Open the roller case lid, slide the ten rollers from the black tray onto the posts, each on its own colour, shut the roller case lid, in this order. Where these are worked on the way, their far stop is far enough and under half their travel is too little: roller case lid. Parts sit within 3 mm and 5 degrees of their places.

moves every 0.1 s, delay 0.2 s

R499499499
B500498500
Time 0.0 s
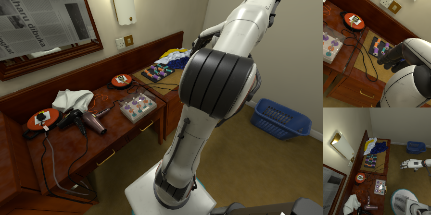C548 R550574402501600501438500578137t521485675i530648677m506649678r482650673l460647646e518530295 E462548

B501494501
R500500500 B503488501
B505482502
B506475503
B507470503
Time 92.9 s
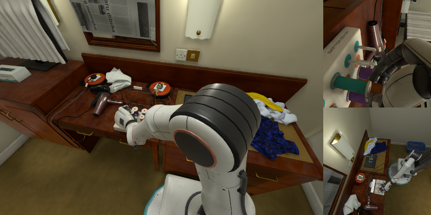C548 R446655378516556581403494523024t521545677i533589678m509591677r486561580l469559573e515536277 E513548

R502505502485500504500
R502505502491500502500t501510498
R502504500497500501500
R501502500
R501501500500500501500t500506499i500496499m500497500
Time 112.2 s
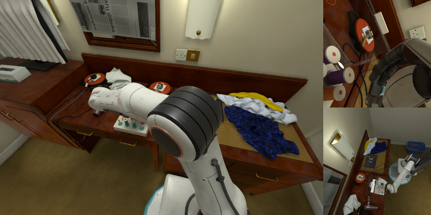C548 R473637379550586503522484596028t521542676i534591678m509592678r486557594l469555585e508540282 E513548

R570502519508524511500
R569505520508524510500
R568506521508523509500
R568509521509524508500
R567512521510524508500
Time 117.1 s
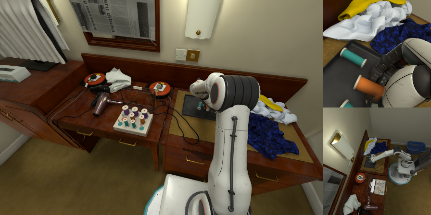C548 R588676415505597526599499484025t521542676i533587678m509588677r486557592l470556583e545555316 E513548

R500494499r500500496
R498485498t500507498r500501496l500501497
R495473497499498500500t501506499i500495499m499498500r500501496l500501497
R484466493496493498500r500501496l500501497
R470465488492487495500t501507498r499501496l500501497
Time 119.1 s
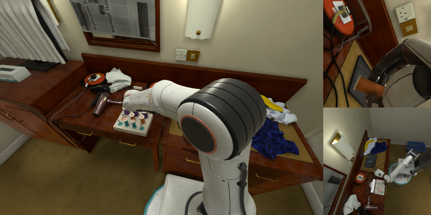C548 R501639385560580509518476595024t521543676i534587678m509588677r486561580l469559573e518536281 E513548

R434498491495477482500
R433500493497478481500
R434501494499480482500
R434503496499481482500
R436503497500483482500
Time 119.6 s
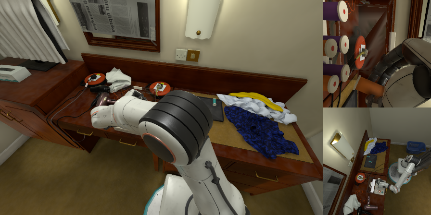C548 R466637382576555533469486594024t521543676i534587678m509588677r486561580l469559573e502542281 E513548

R439505498502485484500
R443505498503486486500
R456503498503489489500
R473502499502493494500
R488501500501496497500
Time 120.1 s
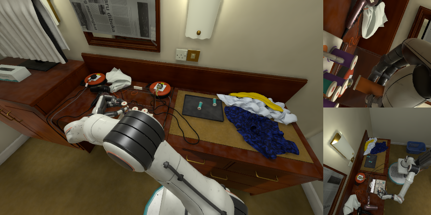C548 R434637382578530555443498582024t521543676i534587678m509588677r486561580l469559573e483557282 E513548

R496500500
Rt501508498m500498499
Rt501506499i499495499m500499500
hold
R501502500
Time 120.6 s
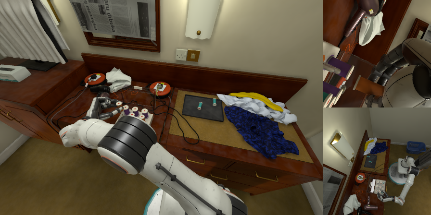C548 R428638382577525559439500579024t521542676i534587678m509588677r486561580l469559573e479561282 E513548

R500509500
R499514501
R499514501
R500513501
R501512500
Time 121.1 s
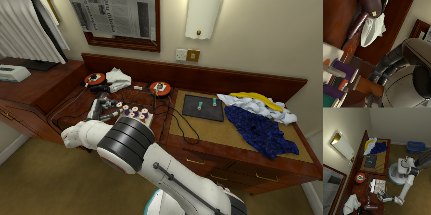C548 R428642383577525559439500579025t521542677i534587679m509589678r486561580l469559573e478563283 E513548

R501510500
R501508500
R501506500
R501505499
R501506499
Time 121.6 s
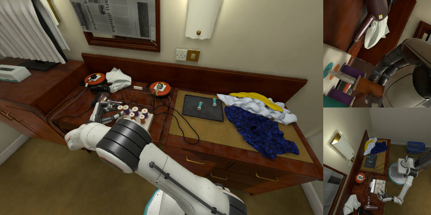C548 R427648383577525559439500579025t521542677i534587679m509589678r486561580l469559573e475566284 E513548

R501507499
R501505500
R501502500
hold
hold
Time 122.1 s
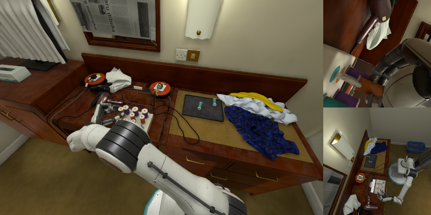C548 R428652383577525559439500579025t521542677i534587679m509589678r486561580l469559573e474568284 E513548

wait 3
R501498499
hold
hold
R502499500
hold
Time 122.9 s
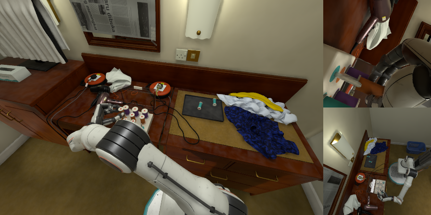C548 R428652383577526559439500579025t521542677i534587679m509589678r486561580l469559573e474568284 E513548

R501500500
R501506499
R501512499
R501515500
R501515500t501508498i499494498m500498499
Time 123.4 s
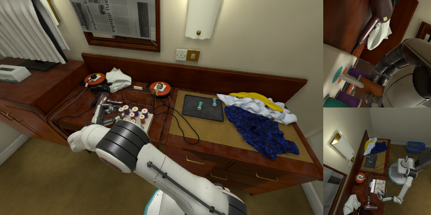C548 R428654383577526559439500579025t521542677i534587679m509589678r486561580l469559573e474568285 E513548

R501513500t501507498
R501510500
R502506500
hold
hold
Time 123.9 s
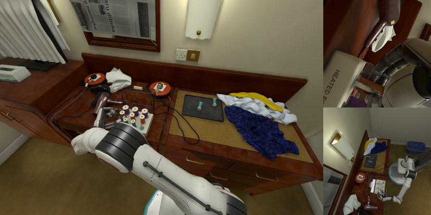C548 R428661383577525559439500579024t521542676i534587678m509588677r486561580l469559573e472573286 E513548

R501500500t501506499i499496499m500499500
Rt500502500i500499500
Rt500499500i500501500m500501500
Rt500499500i500501500m500502500
Rt500498500i500502500m500503500
Rt500498500i500503500m500503500
Rt500496500i500504500m500504500
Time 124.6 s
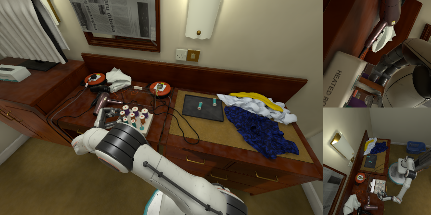C548 R428661383577526559439500579027t521540677i534588678m509589677r486561580l469559573e471573286 E513548

hold
Rt500499500i500505500r500500504l501498505
Rt501501500i500503500m500501500r500499506l500498505
Rr500497510l501497505
Rr500498505l501499506
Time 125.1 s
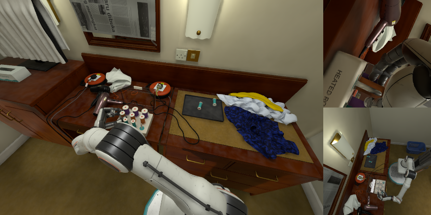C548 R428661383577525559439500579036t521536677i534593678m509594678r486561581l469558574e471573286 E513548

R500498499r500500504l501499506
R499495498r500500503l500500505
R497490496
R493481493r500499502
R489472490500499501500r500499502
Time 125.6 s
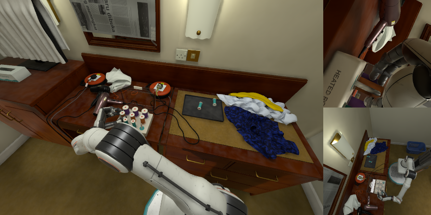C548 R427660383577525559439500579036t522538677i534595678m509594678r486559590l470556583e471573286 E513548

R494467490501497504500
R504467491501494507500
R519475496500491511500
R532484500500490515500
R540489502498490518500
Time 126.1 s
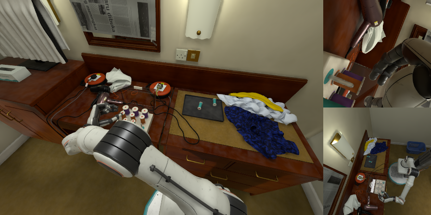C548 R425647379572529563435496576036t522538677i534595678m509594678r486557593l469556584e477562281 E513548

R544492503495490521500
R546493503492491522500
R549494503490494524500
R550494503488497525500
R553496504486500525500
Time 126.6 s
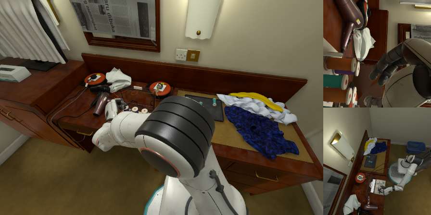C548 R443642380543554573426475562036t522538677i534595679m509594678r486557593l469556584e505539275 E513548

R554497505484504525500
R553497506482507525500
R554497508480513526500
R553499509479520527500
R549500510478525528500
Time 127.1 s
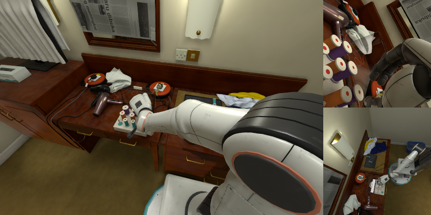C548 R469642381510584553443461572036t522538677i534595679m509594678r486557593l469556584e532529265 E513548

R544500510479527528500
R536501510483524524500
R530503509486521520500
R528505509487519518500
R533507510485522519500
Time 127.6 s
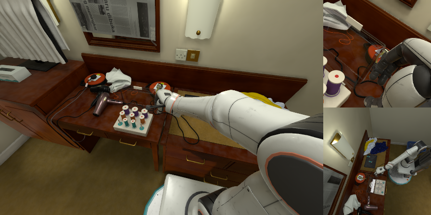C548 R492642384476595519497479598036t522538677i534595679m509594678r486557593l469556584e538529260 E513548

R540508512481526522500
R546508516477527522500
R549509519475525519500
R547509519476521510500
R545510519477517503500
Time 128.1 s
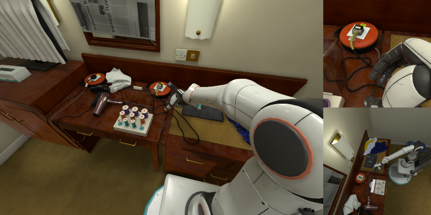C548 R509644390444582506540521589036t522538677i534595679m509594678r486557593l469556584e540530269 E513548

R544510519477516497500
R545511520478518492500
R545511521478520488500
R545512523480523483500
R546513525482526477500
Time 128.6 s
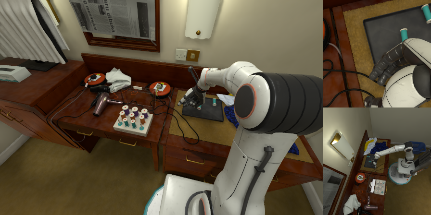C548 R534650400437578494565557550036t522538677i534595679m509594678r486557593l469556584e545537291 E513548

R543513525486528474500
R538513524491528472500
R533511522495527471500
R528510520499525472500
R520508515502519478500
